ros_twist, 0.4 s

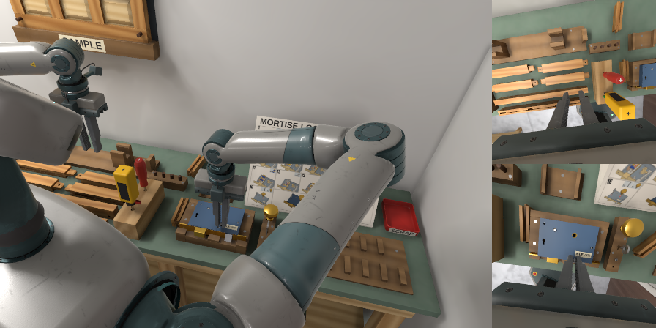R 481 -13 89, 0 -1 -100, 28 -96 1, 8. L 426 386 231, -1 0 -100, 28 -96 0, 24. Base. Camera -41 -332 805, 69 34 -64, 47 -88 5

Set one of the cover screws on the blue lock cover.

right_twist: {linear: {x: 0.000, y: 0.008, z: -0.005}, angular: {x: 0.00, y: 0.00, z: 0.00}}
right_gripper: {position: 0.000}
left_twist: {linear: {x: 0.000, y: -0.001, z: 0.001}, angular: {x: 0.00, y: 0.00, z: 0.00}}
left_gripper: {position: 0.024}
cmd_vel: {linear: {x: 0.000, y: 0.000}, angular: {z: -0.002}}
